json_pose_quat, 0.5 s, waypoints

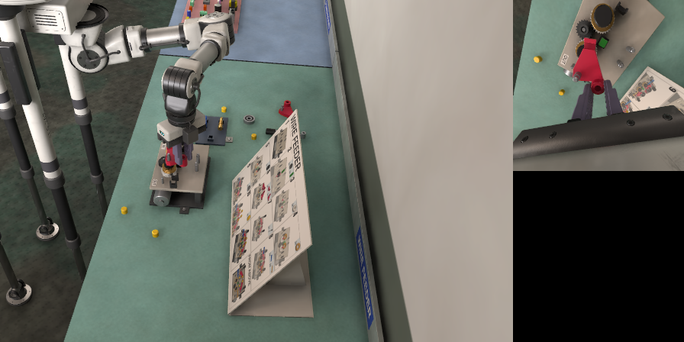R 544 -301 145, 1 -1 -100, 72 70 0, 19. Base. Camera 712 -1241 1016, 1 72 -69, 100 4 7
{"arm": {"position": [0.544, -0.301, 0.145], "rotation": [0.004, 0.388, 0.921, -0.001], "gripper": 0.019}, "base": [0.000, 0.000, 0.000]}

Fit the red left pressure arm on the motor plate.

{"arm": {"position": [0.569, -0.231, 0.132], "rotation": [0.006, 0.544, 0.839, 0.001], "gripper": 0.013}}
